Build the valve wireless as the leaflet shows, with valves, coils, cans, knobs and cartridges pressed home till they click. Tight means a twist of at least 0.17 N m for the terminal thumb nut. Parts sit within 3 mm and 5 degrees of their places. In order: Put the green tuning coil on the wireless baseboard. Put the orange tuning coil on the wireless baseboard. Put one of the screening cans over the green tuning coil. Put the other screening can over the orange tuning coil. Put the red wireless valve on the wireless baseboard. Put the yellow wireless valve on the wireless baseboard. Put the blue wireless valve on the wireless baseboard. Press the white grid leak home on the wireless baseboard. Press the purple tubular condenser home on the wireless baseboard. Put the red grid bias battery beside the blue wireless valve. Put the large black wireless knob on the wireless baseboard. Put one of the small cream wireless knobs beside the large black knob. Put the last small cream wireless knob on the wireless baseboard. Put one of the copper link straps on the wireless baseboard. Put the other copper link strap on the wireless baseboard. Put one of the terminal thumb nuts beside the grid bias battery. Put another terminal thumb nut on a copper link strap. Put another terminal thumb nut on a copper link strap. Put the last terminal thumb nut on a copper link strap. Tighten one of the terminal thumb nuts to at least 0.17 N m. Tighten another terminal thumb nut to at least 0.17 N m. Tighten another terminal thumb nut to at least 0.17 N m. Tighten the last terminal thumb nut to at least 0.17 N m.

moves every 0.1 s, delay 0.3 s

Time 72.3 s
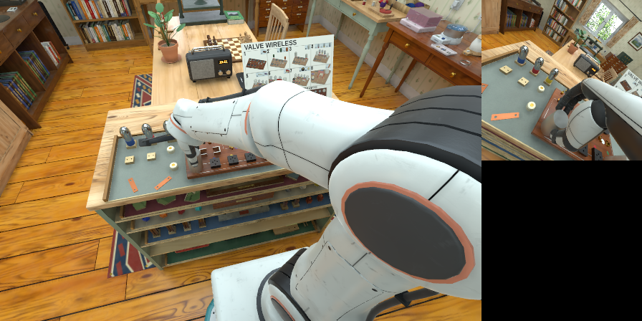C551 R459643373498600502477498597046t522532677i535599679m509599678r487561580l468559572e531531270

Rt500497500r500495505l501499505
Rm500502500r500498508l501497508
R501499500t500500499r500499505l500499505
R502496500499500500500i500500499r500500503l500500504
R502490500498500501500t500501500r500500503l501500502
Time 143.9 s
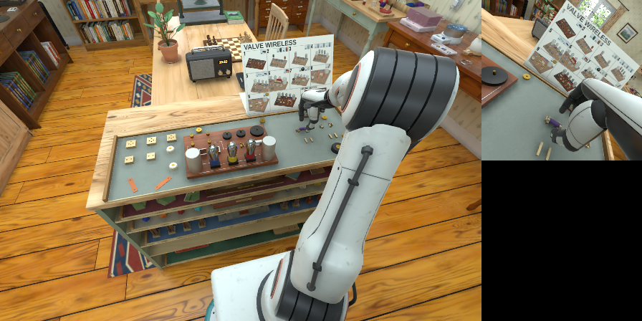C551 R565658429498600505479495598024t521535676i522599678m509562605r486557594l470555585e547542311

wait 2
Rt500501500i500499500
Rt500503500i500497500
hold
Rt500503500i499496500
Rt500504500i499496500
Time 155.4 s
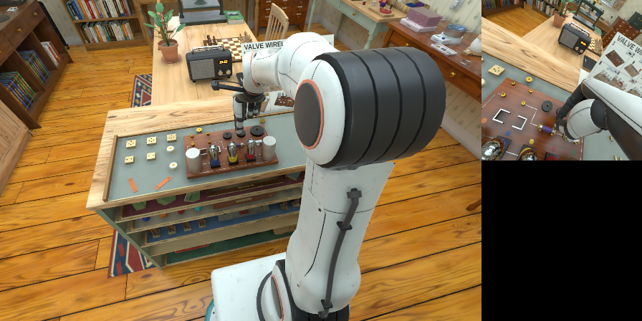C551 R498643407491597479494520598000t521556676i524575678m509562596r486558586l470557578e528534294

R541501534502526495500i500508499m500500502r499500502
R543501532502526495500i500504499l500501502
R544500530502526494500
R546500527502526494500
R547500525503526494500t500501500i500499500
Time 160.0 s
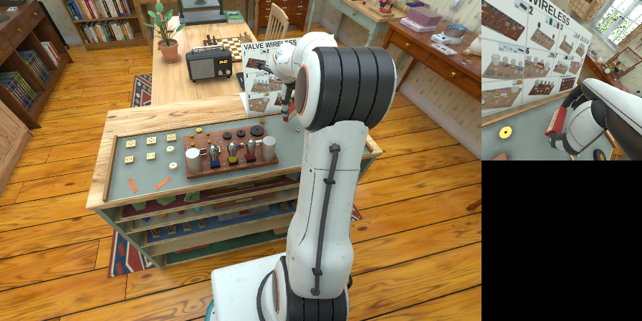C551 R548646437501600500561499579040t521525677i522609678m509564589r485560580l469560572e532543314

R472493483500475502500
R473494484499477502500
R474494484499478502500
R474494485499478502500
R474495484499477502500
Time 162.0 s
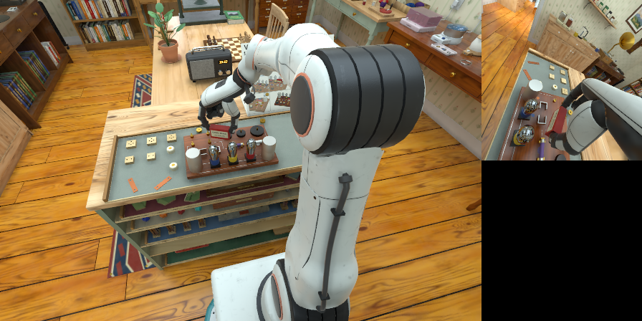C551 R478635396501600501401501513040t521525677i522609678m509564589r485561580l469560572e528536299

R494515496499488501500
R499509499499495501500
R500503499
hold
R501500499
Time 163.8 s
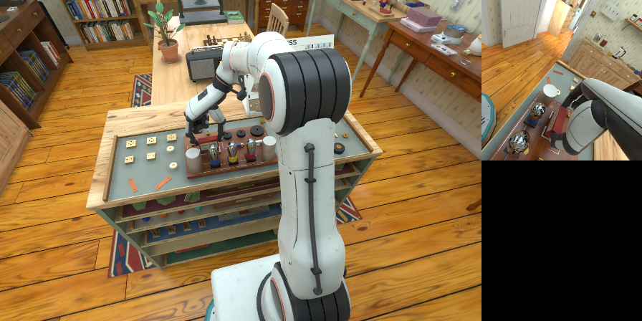C551 R469645392508599489403506477040t522525677i522609678m509564589r485561580l469560572e520546317

R498502500
R497501502
R498500501502500501500
R500501498503500501500
R501503496505500503500
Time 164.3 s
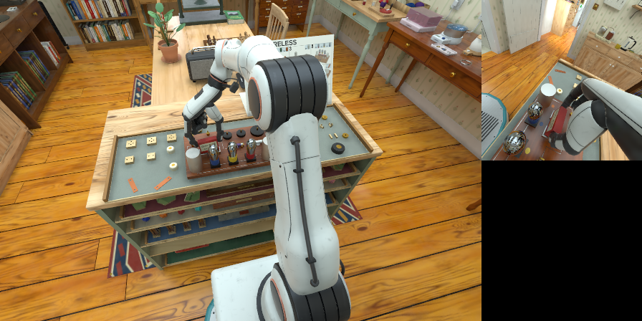C551 R468647393515597481404510476040t522525677i522609678m509564589r485561580l469560572e517550323

R502504496507500504500
R504504495507500505500t501537491
R504503495507500506500
R504504495506500506500
R504503495506500505500i504463491
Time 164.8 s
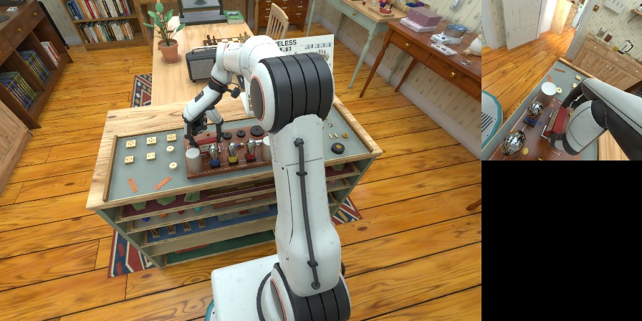C551 R468648393511599488403508476041t522524677i522608678m509564589r485561580l469560572e518548320

R504504496505500504500
R504502497503500503500
R503501498501500502500
hold
hold
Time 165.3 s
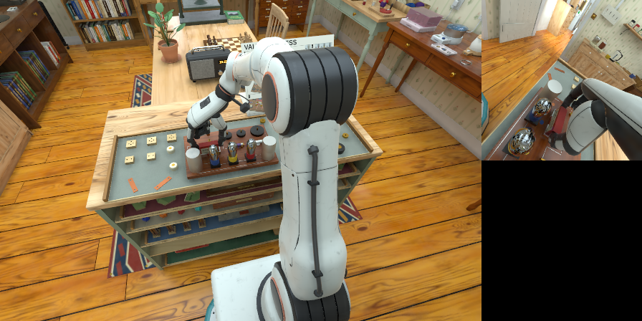C551 R469651391502600498403501477040t521524677i522608678m509564589r485561580l469560572e522543314

R501501499t502526495i502474495
Rt501508499i501492499
Rt500499500i500501500
Rt500499500i500501500
Rt500498500i500501500
Rt500498500i500501500
Rt500493500i500505500m500499503r500499502l500499502
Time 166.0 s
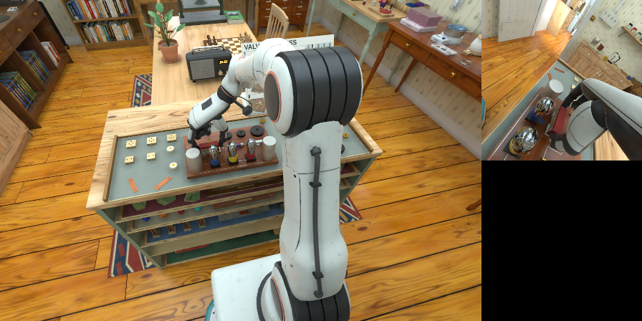C551 R469651391500600499403500477042t521523676i522610678m509564589r485561580l469560572e522543313

Rt500495500i500506500m500499508l501497504
Rt501498500i500504500m500499508r500497509l501497508
Ri500499500m500500509r500498506l501499505
R501497499t500501500m500500508l501500503
R501488499t500501500m500499507r500500503l501500502
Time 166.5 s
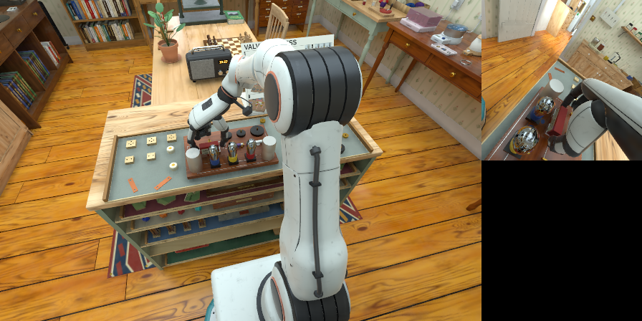C551 R469651391500600499403500477051t521517677i522616678m509563593r485560581l469558574e522543313

R502479500
R508475502501501500500r500500503l500500502
R517478504500503500500t500503500i499497500r500499504l501499504
R533486508500505500500t500505500i499495500
R545496512500505500500t500505500i500495500
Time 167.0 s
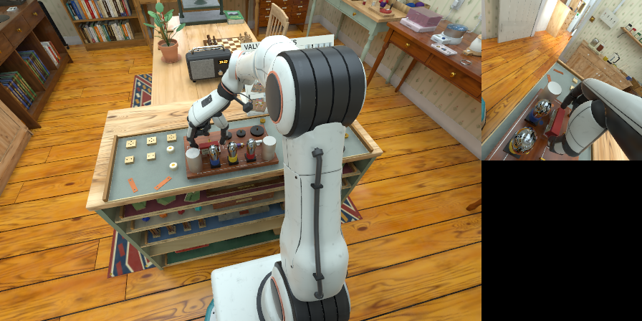C551 R470648391500600499403500477049t521518676i522615678m509562605r486558589l469556581e523542311

R553502513499506500500t500504500i500496500
R554504513499506500500t500509499i501491499m500500499r500501499l500500499
R553505512500506500500t500501500i500499500m500501500r500501500l500501500
R554505511500506499500t500506499i500493499m500500499r500500499l500500499
R555505510500506499500t500497501i500503501m500500501r500500501l500500501
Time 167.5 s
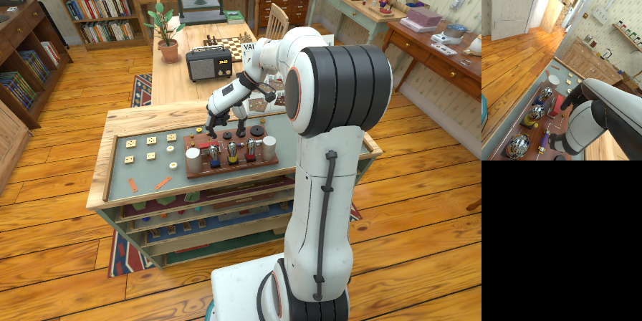C551 R488641397499600500401499485041t521523677i521609678m509561605r486557594l470555585e529541310

R554505508500506499500
R554505506500507498500
R554505504500506498500t500499500l501500500
R555505503500506499500
R556505502500506499500
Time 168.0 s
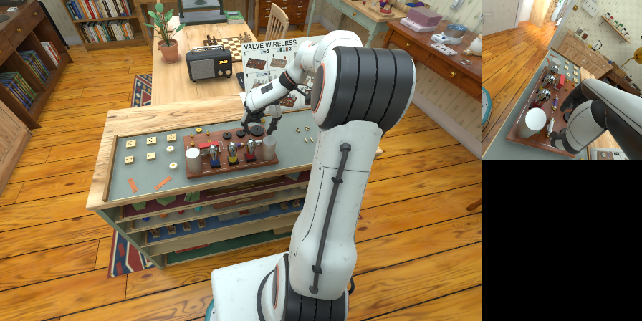C551 R518644403498600500400498497037t521526677i522607678m509561605r486557594l469555585e538543314

R555505499500506499500
R554505498500506499500
R553504496500506499500
R554505495500506498500
R554505494500506498500
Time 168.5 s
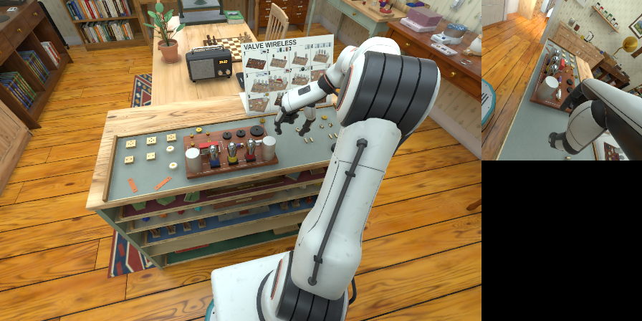C551 R548647406499600500400499509038t521525677i522608678m509562605r486557594l470555585e549546317

R554505493500507499500
R553505492500506499500
R548506493500505499500
R534510494500504499500
R520512496500503499500
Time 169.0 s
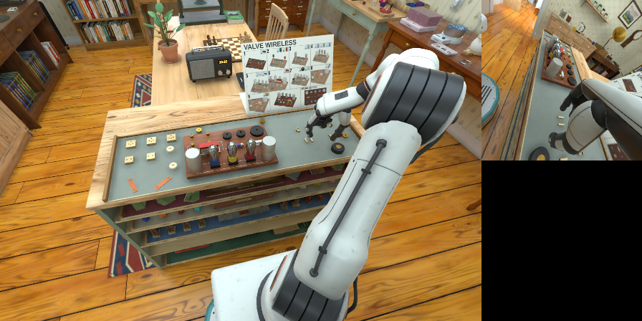C551 R578650404499600500402499521038t521525677i522608678m509562605r486557594l470555585e562552318

R508508498
R501504499
hold
hold
R499499499
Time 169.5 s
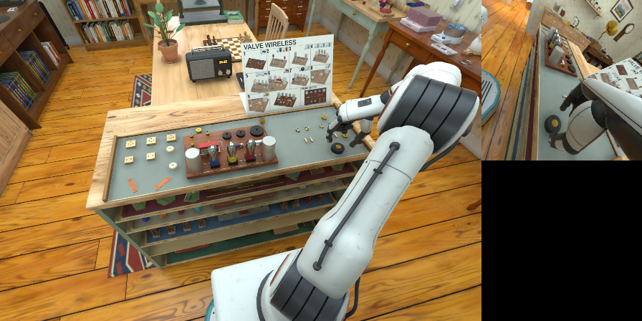C551 R595655402498600500404498528038t521525677i522608678m509562605r486557594l470555585e570557319

hold
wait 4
R498499499
hold
hold
R500500499
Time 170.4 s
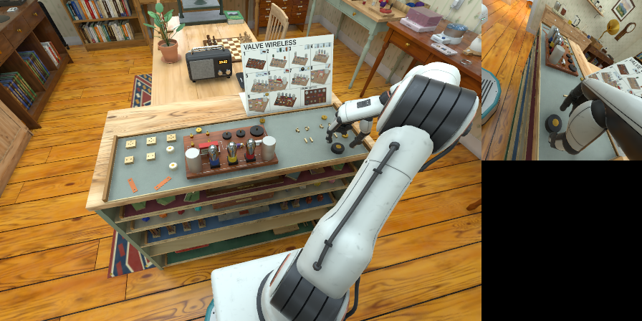C551 R595656402499600500404499528038t521525677i522608678m509562605r486557594l470555585e570557319

R500506500
R499513500
R499517500
R500515500
R499508499
R499502499
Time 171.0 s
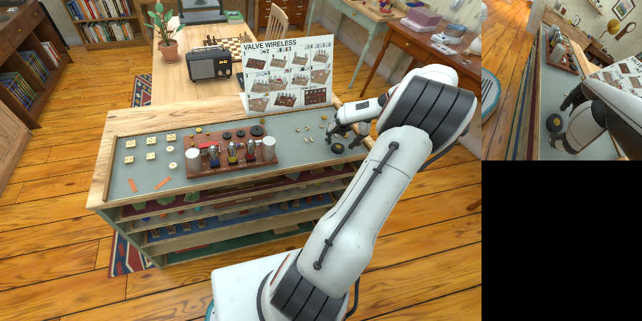C551 R594659402499600500404499528038t521525677i522608678m509562605r486557594l470555585e570558320

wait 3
R500501499t500504500i499497500
Rt500510500i500491500
Rt500513500i500487500
Rt500512500i500487500
Rt500505499i500492498m500500499r500500499l500500499
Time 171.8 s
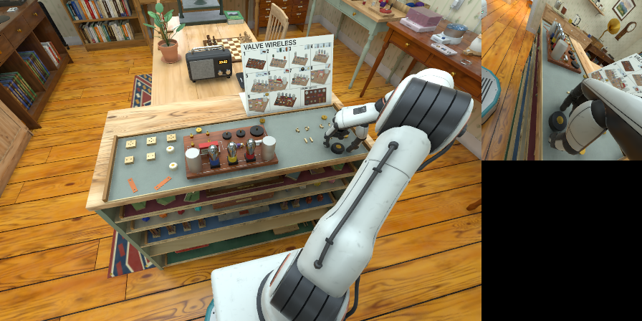C551 R594663402499600500404499528038t521525677i522607678m509562605r486557594l470555585e571559321

R500501498t501516496i502482495m500500496r500500496l500500497
Rt502526492i504472491m500499495l501500496
Rt503530491i504471491m500500495r500500496l501501496
R499499499500501500500t503531492i504471492m500500495r500500496l501501496
R496492500500503500500t503530492m500500495r500500496l501501496
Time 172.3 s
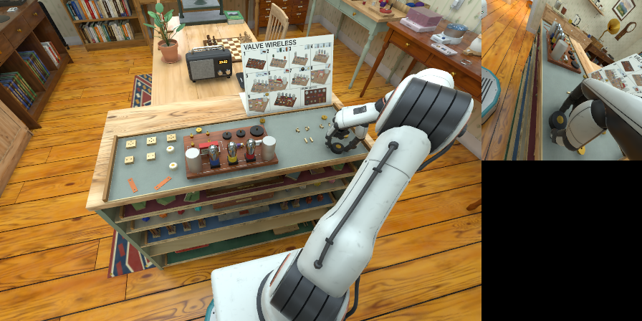C551 R594663402499600500404499528025t521534677i521598678m509562604r486557592l470555584e571559321

R491484501500506500500m500500496r500501496
R477479504500510500500m500500496r500501496l500501497
R462480508500514499500m500500496r500501496l500501497
R452485510501517499500
R450489511501518500500m500501497r500501497l500501497
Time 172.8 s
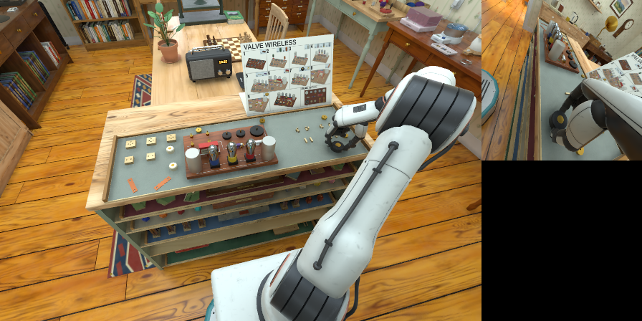C551 R593660402499600500405499532023t521535676i521597678m509561596r486557586l470557577e569557319

R449490511501519500500
R448490511501518500500m500502498r499502498l500501498
R448490511502518500500
R448490511502518500500
R448490511502518501500r500502499
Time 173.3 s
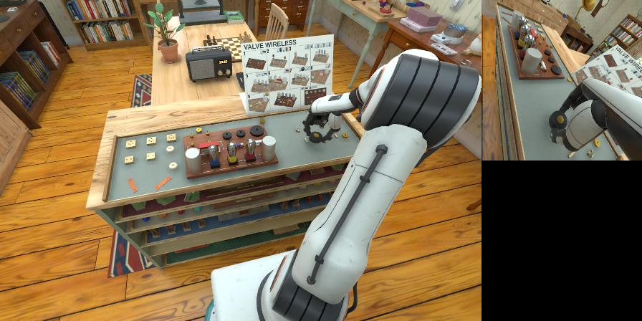C551 R569653408500600499420501561024t522535676i521597678m509562590r486559581l469559573e554544310

R448491511502518501500
R450491511502518500500
R451490511501518500500
R455492510501516500500
R460494509502514500500
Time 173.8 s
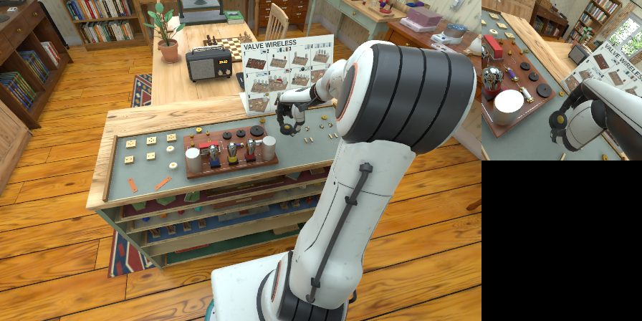C551 R540648414500600499446501584024t522535676i521597678m509564589r486561579l469559572e540537300

R469499507502511500500
R480505505501508500500
R489508502501504500500
R496506500
R500502499501500500500
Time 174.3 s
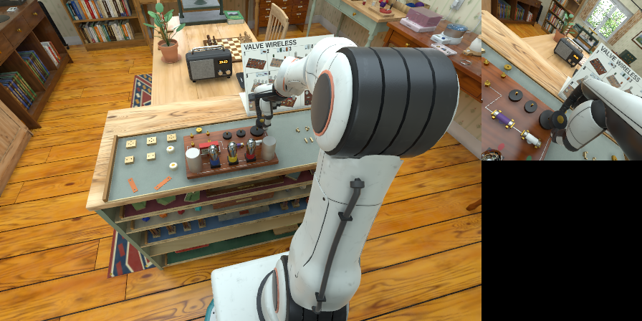C551 R518646420500600500473500596024t522535676i521597678m509564589r486561579l469559572e532535296

R501501499
hold
R500500499
hold
hold
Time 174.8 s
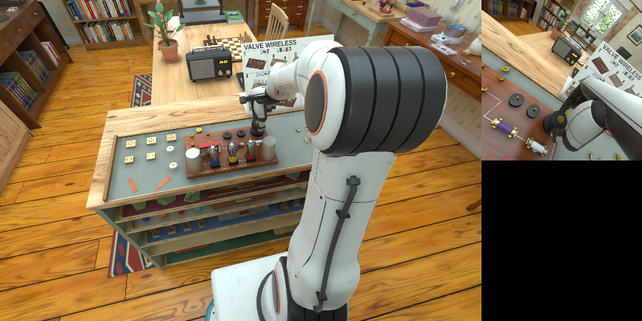C551 R515649420500600500476500597024t522535676i521597678m509564589r486561579l469559572e531535298

hold
Rt501530491
hold
hold
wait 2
R501499499
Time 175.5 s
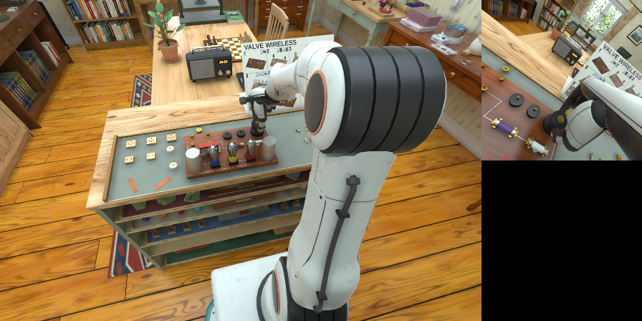C551 R515649420500600500476500597024t521535676i521598678m509564589r486561579l469559572e531535298

hold
R501499499
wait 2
R501501500499500500500
R501502500
R500502500499500500500
R500502500
R500504500
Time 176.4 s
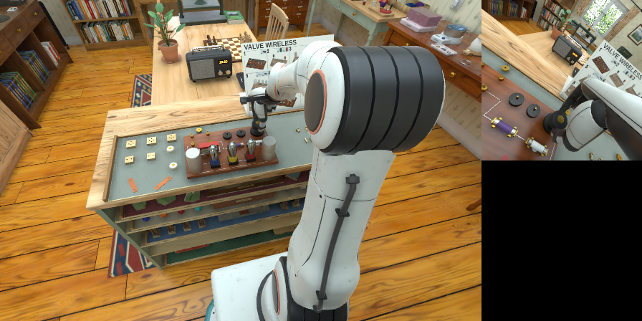C551 R515650420500600499476501597024t521535676i521598678m509564589r486561579l469559572e531536298

R500506499
R500507499
R500508499
R501507499
R501507499
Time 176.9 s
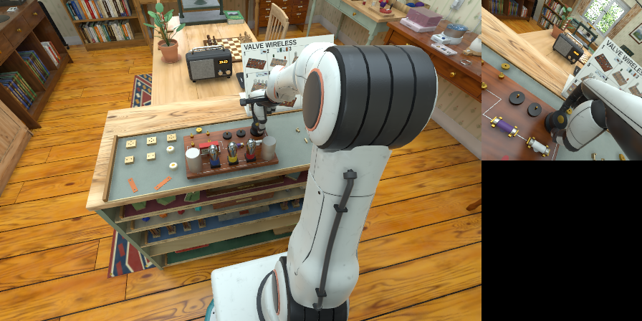C551 R515652420500600499476501597024t521535676i521598678m509564589r486561579l469559572e531536300

R501508499
R500511499
R500514498
R501516498t503529492
hold
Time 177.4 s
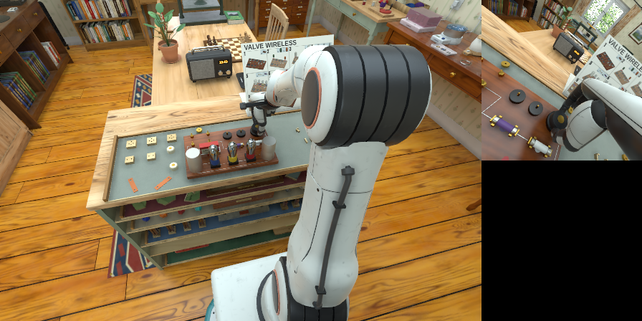C551 R515655421500600500476500597023t521536676i521596678m509564589r486561579l469559572e531537302

hold
R501509497
R501503497
R501500498
R501497498
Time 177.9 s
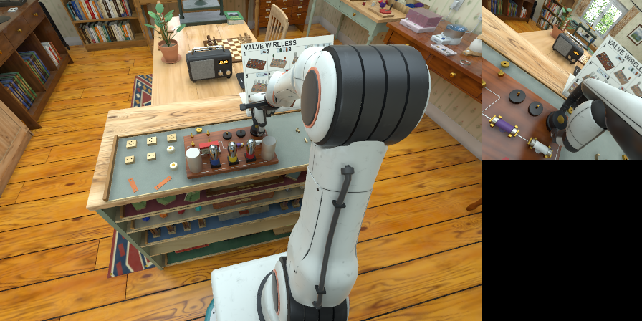C551 R515655422500600501476499597023t521535676i521595677m509564589r486561579l469559572e531537302

R501497498
hold
hold
R500499499500500500500
hold
hold
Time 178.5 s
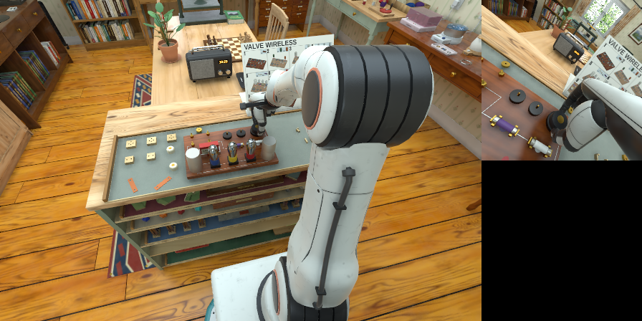C551 R515655421500600500476500597024t521535676i521596678m509564589r486561579l469559572e531537301

hold
Rt502518496i503483496
Rt500503500i500497500
Rt500499500i500501500
Rt500499500i500501500
Rt500499500i500501500
Rt500498500i500502500
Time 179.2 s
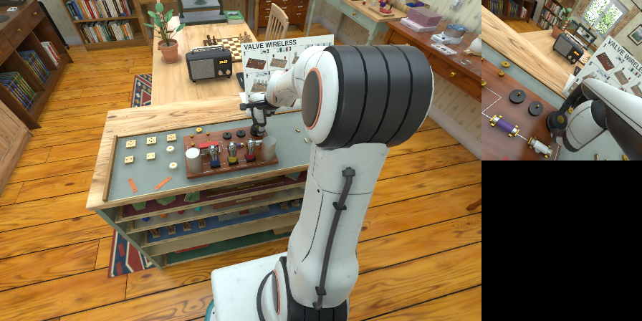C551 R515655421500600500476499597025t521534676i522597678m509564589r486561579l469559572e531537301

Rt500496500i500505500m500499505r500498503l501498503
Ri500506500m500498510r500499505l500498504
R501499499t500498500i500503500m500498510r500496506l500500506
Ri500501500m500500509r500498508l500499506
R500495499m500500506r500500506l501499503
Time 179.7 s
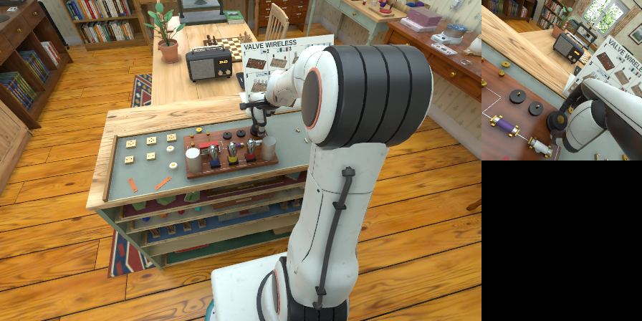C551 R515655421500600500476500597030t521530676i521601678m509563591r486561580l469558573e531537301

R500486499499500500500r500501505l500500502
R499476497499499500500m499500502r500500503l501500502
R494468494499497500500
R485465491500494500500t501505500i500495500r500499502l501498504
R473468485500492500500
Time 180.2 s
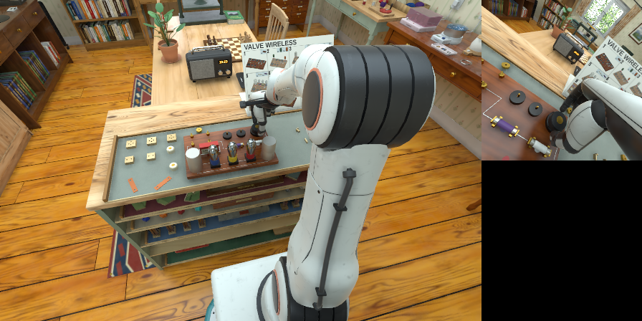C551 R515652421500600499476501597033t521528676i521604678m509561604r486558590l469557580e531536300

R463475479500491500500t500505500i500495500
R457482475500490500500t500502500
R454487474499490500500t501510498i501489498m500500498r500500498l500501498
R453490474499491501500t500499500i500499500m500501501r499500500l500501500
R453493474499491501500t500507499i500492499m500501499r500500499l500501499
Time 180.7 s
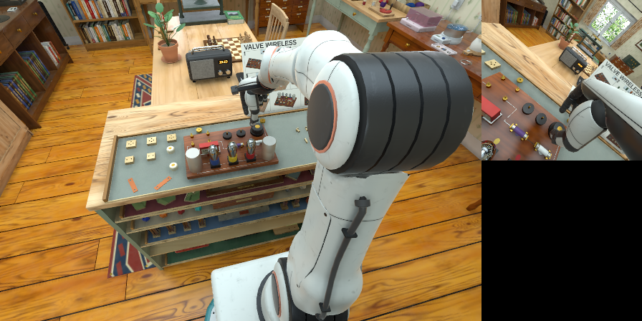C551 R504636414500600500465501594026t521533676i522600678m508561605r486557593l470555584e530533289

R453493474500490501500t499496501i499504501m500501502r500500501l501500501
R453493474500490501500m500500501r500500501
R453493473499490501500
R452494473499490502500
R453496474500491502500
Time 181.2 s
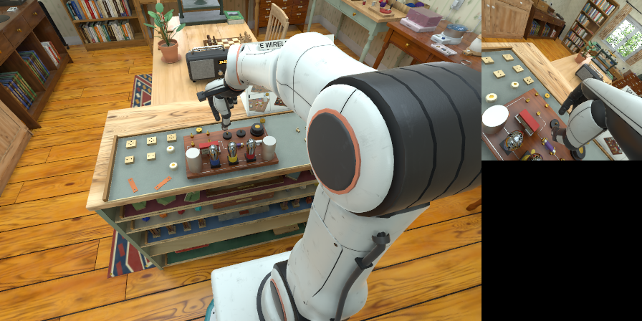C551 R478631400501600500449501586018t522539676i522594678m509562604r486557593l470556584e528532281

R455500475499491501500
R459507477499491501500
R465516480499492502500
R471526483500492502500
R477534487500492502500
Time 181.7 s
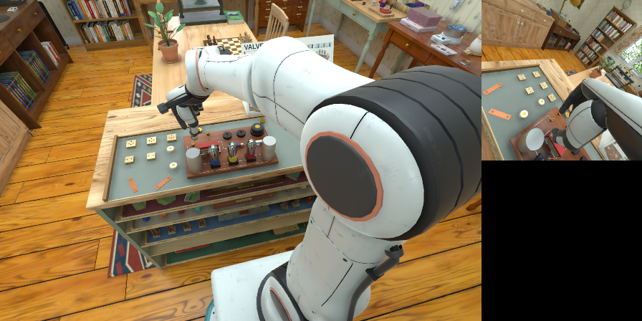C551 R453628386501600500434501575024t521535676i522598678m509562605r486557594l470556584e527531278

R484541491500492502500
R491542494500493501500
R496534497500494501500
R499523499500496502500
R502513500
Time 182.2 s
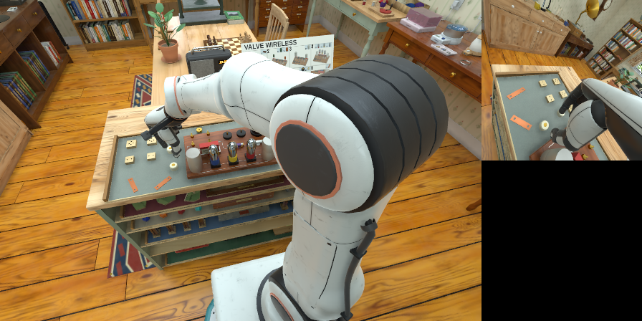C551 R438644377501600500423501564024t521535676i522598678m509562605r486557594l470556584e521533285

R502505500
R501501500
hold
hold
hold
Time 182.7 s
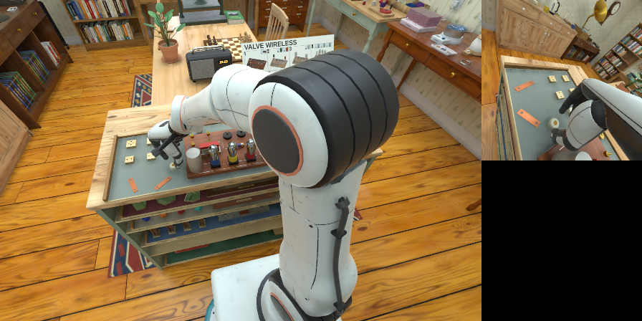C551 R437655376500600500419500559024t521535676i522598678m509562605r486557594l470556584e518534290

hold
hold
hold
R502500500
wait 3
R501506500
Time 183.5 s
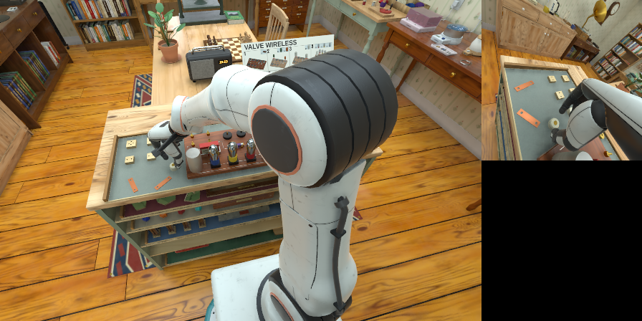C551 R437655377500600500420500559024t521535676i522598678m509562605r486557594l470556584e518534290

R502514500
R502517500
R502515500
R501509499500500500500
R501502499
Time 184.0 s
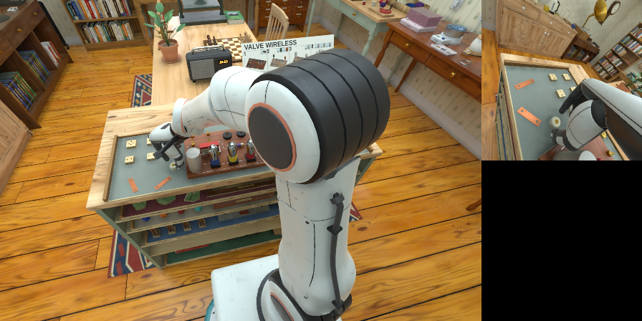C551 R437659377500600500419500559024t521535676i522598678m509562605r486557594l470556584e516535292

Rt500506500i499494500
Rt500512500i500489500
Rt501512500i501487500
Rt500503500i500496499
Rt501508497i502487496m500500498r500500498l500500499
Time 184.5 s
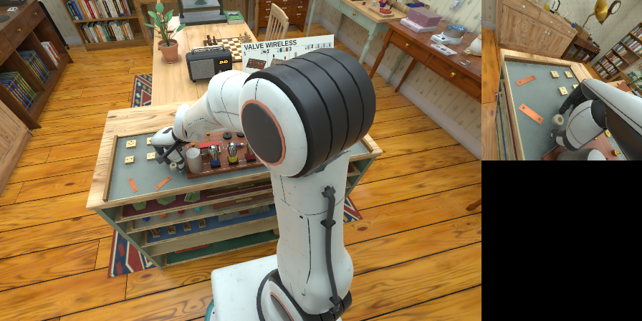C551 R437662377500600500420500559023t521535677i521597678m509562605r486557594l470556584e515536294

Rt502518494i504478493m500500495r500500496l500500496
Rt503526491i505472490r500500496l501500496
Ri504474491m500500495r500500496l501501496
R502497498m500500496r500500496l501501496
R502488499500502499500m500500496r500501496
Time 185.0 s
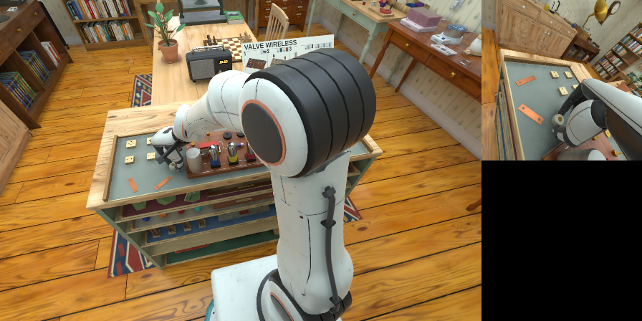C551 R437662377499600500420499559010t522544676i522589678m509562603r486557592l470556583e515536294

R503473502500505500500i504474491m500500496r500501496l500501497
R504459504500508500500m500500496r500501496l500501497
R508455509500510500500m500500496r500501496l500501497
R513458514500510499500m500500496r499501497l500501497
R518464521500509499500
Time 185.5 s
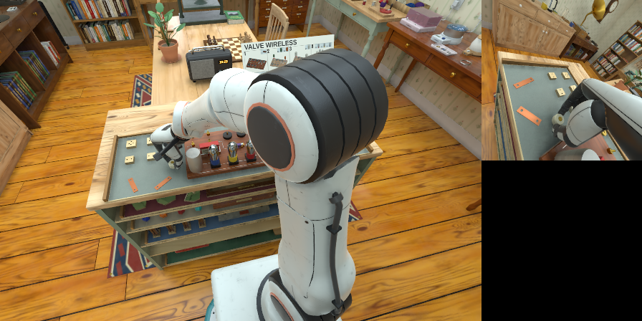C551 R437657377500600500422499562009t522545676i522589678m509562596r486557585l470557577e517535291

R523473527500509499500m500501497r499502498l500501498
R529483532499510500500
R533493533499510500500
R538500534500510499500m500501500r500502499
R542505533501511499500
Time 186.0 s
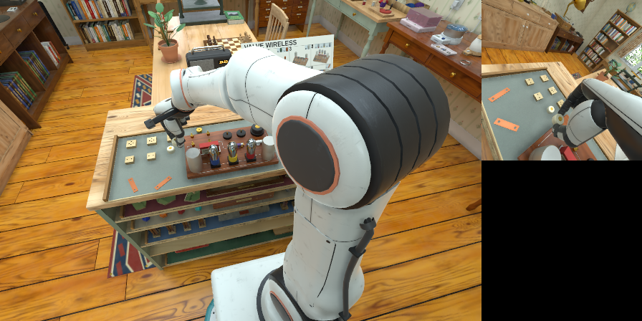C551 R445637387500600501434499575009t522545676i522589678m509563590r486559581l469559573e523533285

R544509529501511499500
R547510526501511499500
R549509521501511499500
R552509518501512499500
R551509514501511499500
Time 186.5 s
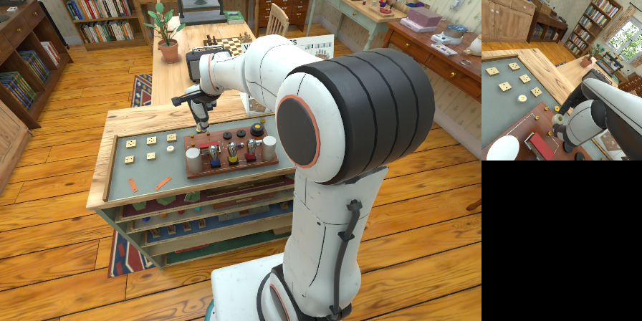C551 R465638405499600499451500587010t522545676i522589678m509564589r486561579l469559572e523534290

R550511511501511499500
R541512508501509499500
R526515505501507499500
R513514502
R505508499
